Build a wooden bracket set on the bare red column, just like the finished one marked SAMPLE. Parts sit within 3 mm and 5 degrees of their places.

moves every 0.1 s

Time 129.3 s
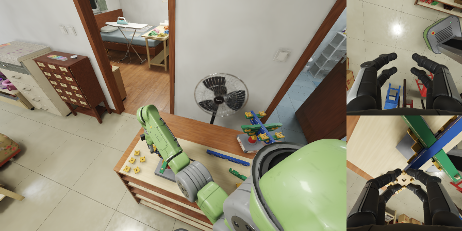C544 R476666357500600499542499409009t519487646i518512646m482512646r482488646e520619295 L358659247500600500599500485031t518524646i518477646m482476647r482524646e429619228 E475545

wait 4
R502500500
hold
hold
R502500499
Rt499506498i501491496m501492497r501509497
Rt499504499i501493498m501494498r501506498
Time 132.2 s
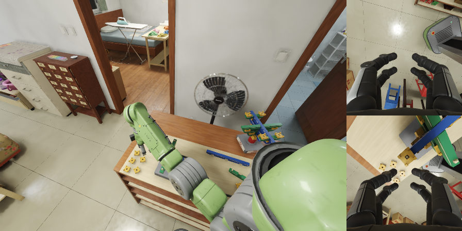C544 R463660353500600500554499416029t519478646i518523647m482521646r482479646e513614296 L358659247500600500599500485031t518524646i518477646m482476647r482524646e429619228 E475545

R468534503500485501500t500503499i500494498m500495498r500505499
R476541509501485501500t500500501i500500501m500502501r500499501
R484545513501484501500t500502499i500496499m500497499r500503499
R493546515501484502500t500505499i500492498m500493498r500507498
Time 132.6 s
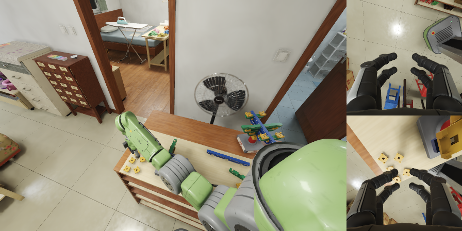C544 R452677356501600499572498430023t518480646i518520646m482519646r482481646e506617301 L358659247500600500599500485031t518524646i518477646m482476647r482524646e430619228 E475545

R500544516501486502500t500499501i500501501m500502501r500498501
R506539513501489502500t500498501
R508531510501492502500
R508523505
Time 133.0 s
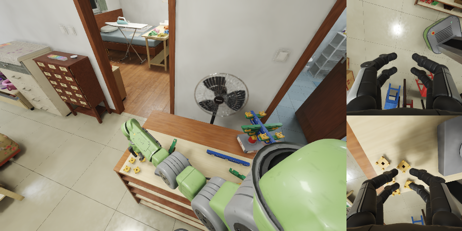C544 R453694361500600499582499443024t518480646i518519647m482520647r482480647e504620305 L358659247500600500599500485031t518524646i518477646m482476647r482524646e430619228 E475545

R506514503502499501500i500501500
R504507501
R502502500
hold
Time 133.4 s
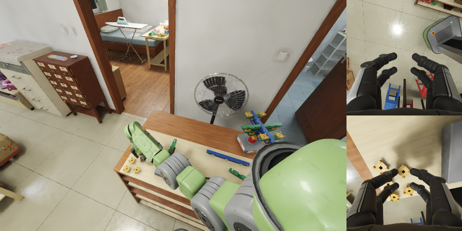C544 R454698362500600500583500444025t518479646i518520647m482520647r482479647e505621305 L358659247500600500599500485031t518524646i518477646m482476647r482524646e430619228 E475545

hold
R501506500500499500500
R501514501
R501519501
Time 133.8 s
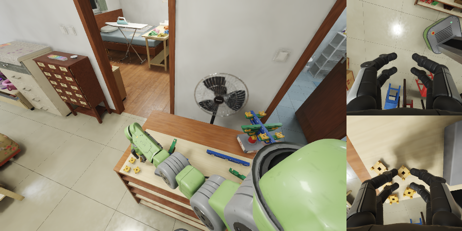C544 R454701363500600500583500445025t518479646i518520647m482520647r482479647e504622306 L358659247500600500599500485031t518524646i518477646m482476647r482524646e430619228 E475545

R501519501
R501515500
R502510499
R502504499
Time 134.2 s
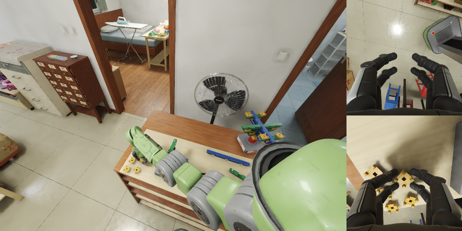C544 R454708363500600500583500445025t518479646i518520647m482520647r482479647e503622307 L358659247500600500599500485031t518524646i518477646m482476647r482524646e430619228 E475545

hold
hold
Rt500502500i500497500m500497500r500503500
Rt500505500i500495500m500495500r500505500
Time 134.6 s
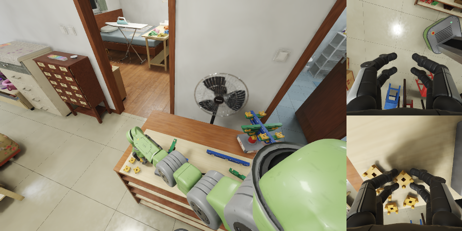C544 R454709363500600500583500445024t518480646i518520647m482520647r482480647e503622308 L358659247500600500599500485031t518524646i518477646m482476647r482524646e430619228 E475545

Ri500495500m500495500r500505500
Rt500504500i500494500m500495500r500505500
Rt500504500i500494500m500495500r500505500
Rt500504500i500494500m500495500r500505500
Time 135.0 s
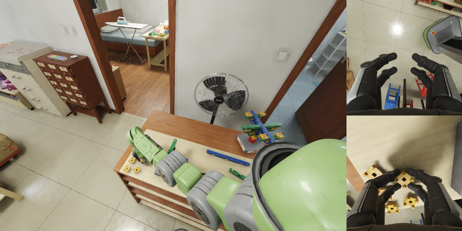C544 R454709363500600500583500445012t518485647i518514647m482514647r482486647e503622307 L358659247500600500599500485031t518524646i518477646m482476647r482524646e430619228 E475545

Rt500505500i500499500m500497500r500501500
Rt500502499i500495498m500495498r500505498
Rt500505497i500490495m500490495r500510495
Rt500505497i500488495m500489495r500511495
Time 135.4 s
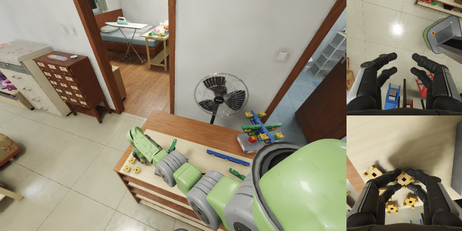C544 R454709363500600500583500445009t519487646i518512646m482512646r482487646e503622307 L358659247500600500599500485031t518524646i518477646m482476647r482524646e430619228 E475545

Rm500491496r500510496
Ri500490496m500493497r500509497
hold
hold
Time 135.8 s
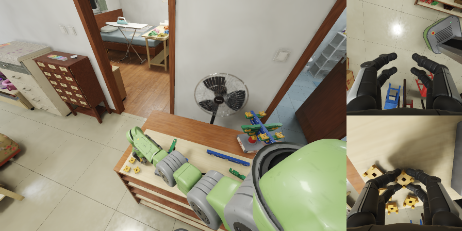C544 R454709363500600500583500445009t519487646i518512646m482511646r482488646e503622307 L358659247500600500599500485031t518524646i518477646m482476647r482524646e430619228 E475545

R501493499
R501486499
R501481498
R500478497499500500500
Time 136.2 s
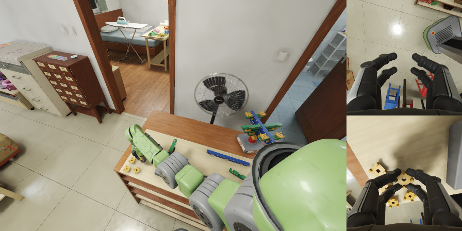C544 R454703363500600500583501445009t519487646i518512646m482511646r482488646e504622306 L358659247500600500599500485031t518524646i518477646m482476647r482524646e430619228 E475545

R495473491499503500500
R492468485500506500500
R493461480500509500500
R498456477499512500500
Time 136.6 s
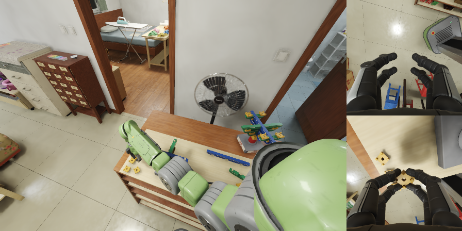C544 R451688356499600501577501437009t519487646i518512646m482511646r482488646e505622301 L358659247500600500599500485031t518524646i518477646m482476647r482524646e430619228 E475545

R509454476499513499500e510492485 Le499501500
R520456477499513499500
R529461478499513500500
R535468478499513499500
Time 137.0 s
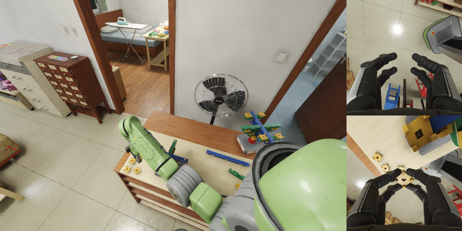C544 R459671346498600501564502423009t519487646i518512646m482511646r482488646e513622293 L358660247500600500599500485031t518524646i518477646m482476647r482524646e430620228 E475545

R540472477499513499500
R543477476498512499500
R544483475498512499500
R543488475499512498500
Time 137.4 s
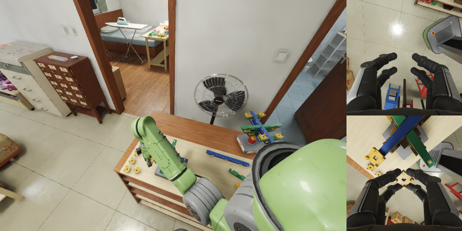C544 R477662336498600501548502412009t519487646i518512646m482511646r482488646e526621282 L358660247500600500599500485031t518524646i518477646m482476647r482524646e429620228 E475545

R539494476499510498500
R532499480499507499500
R522503486499504499500
R514505491t499506497m501494498
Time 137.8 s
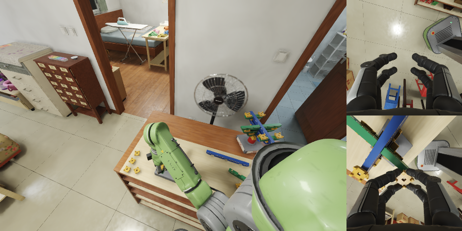C544 R488661329499600501540501408009t519487646i518512646m482511646r482488646e535622272 L358660247500600500599500485031t518524646i518477646m482476647r482524646e429621229 E475545

R507504496
R503502498
hold
hold
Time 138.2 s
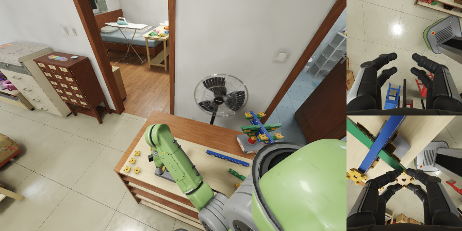C544 R489662328499600500540500408009t518487646i518512646m482512646r482488646e536622270 L358660247500600500599500485031t518524646i518477646m482476647r482524646e429621228 E475545

R502502499499500501500
R503505500
R502510500499501501500
R501513500
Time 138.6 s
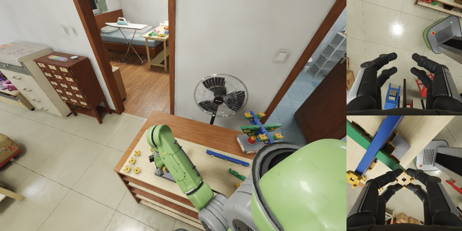C544 R489666328498600499539499408009t518487646i518512646m482512646r482488646e536624271 L358660247500600500599500485031t518524646i518477646m482476647r482524646e429621228 E475545

R501509500
R501504499
R502502499501499500500
R502501499501498500500
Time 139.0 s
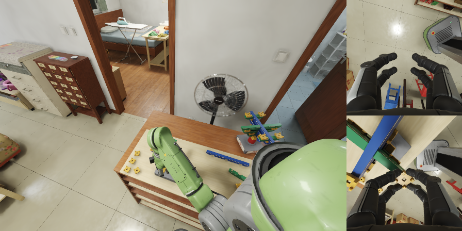C544 R489668328498600499540500408009t518487645i518512646m482512646r482488646e537625270 L358660247500600500599500485031t518524646i518477646m482476647r482524646e429621228 E475545

R501500499
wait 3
Rt500504499i501493497m501495498r501506498
Rt500501499i500497499m500498499r500502499
Rt500499500i500501500m500501500r500499500
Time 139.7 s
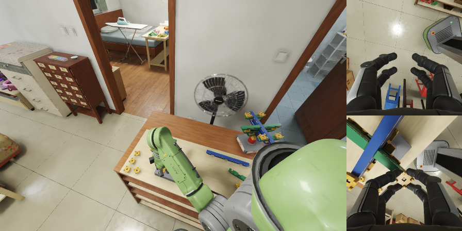C544 R489668328498600500541500409009t519487646i518512646m482512646r482488646e537625270 L358660247500600500599500485031t518524646i518477646m482476647r482524646e429621228 E475545

Rt500499500i500501500m500501500r500499500
Rt500498500i500502500m500502500r500498500
Rt500497500i500502500m500502500r500498500
Rt500494500i500507500m500506500r500494500
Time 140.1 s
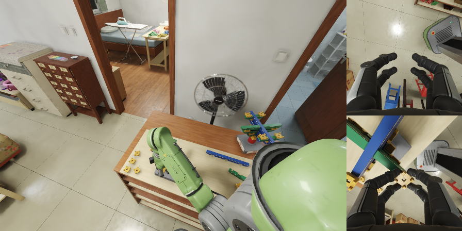C544 R489668328498600499541500409014t519484646i518514647m482514646r482485646e537625270 L358660247500600500599500485031t518524646i518477646m482476647r482524646e429621228 E475545

Rt500494501i500508500m500507500r500493500
Ri500506500m500505500r500495500
Ri500502500
R501499500t500495500i500503500m500504500r500497500
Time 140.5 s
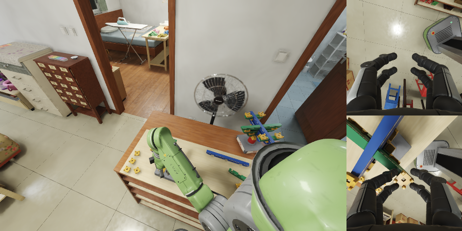C544 R489668328498600500541500409026t519479646i518521647m482520646r482479647e537625270 L358660247500600500599500485031t518524646i518477646m482476647r482524646e429621228 E475545

R501493500t500494500r500497500
R502485500
R502480501t500500501
R503480505t500502500
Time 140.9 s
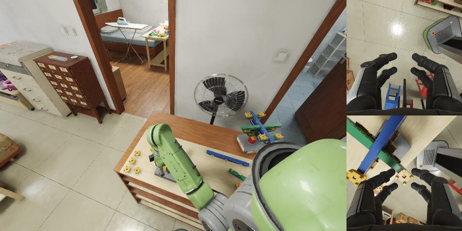C544 R489662328498600500541500409034t519474646i518523647m482523646r482476647e536622271 L358660247500600500599500485031t518524646i518477646m482476647r482524646e429621228 E475545

R509485518500501500500
R515490532500502500500t500503500i500497500m500498500r500503500
R523495542500503500500t500502499i500497499r500503499
R529497546500503500500t500505499i500492498m500492498r500508498
